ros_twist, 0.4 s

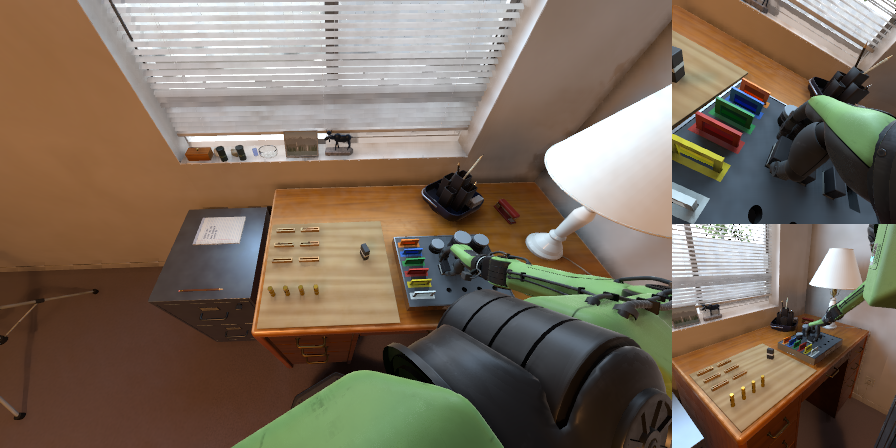R 286 -551 79, 12 10 -99, 90 -43 7, 33, tips 15 22 124, 24 70 125, 6 70 126, -10 43 56. Base. Head -28 52. Camera 116 -36 811, 54 -29 -79, -47 -88 0

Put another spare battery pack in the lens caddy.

twist: {linear: {x: 0.003, y: -0.002, z: -0.022}, angular: {x: -0.05, y: -0.04, z: 0.00}}
gripper: {position: 0.018}
thumb: {thumb_x: 0.000, thumb_y: 0.000, thumb_z: 0.000}
index: {index_x: 0.000, index_y: 0.000, index_z: 0.000}
middle: {middle_x: 0.000, middle_y: 0.000, middle_z: 0.000}
ring: {ring_x: 0.000, ring_y: 0.000, ring_z: 0.000}
cmd_vel: {linear: {x: 0.000, y: 0.000}, angular: {z: 0.000}}
head: {pan: 0.00, tilt: 0.00}
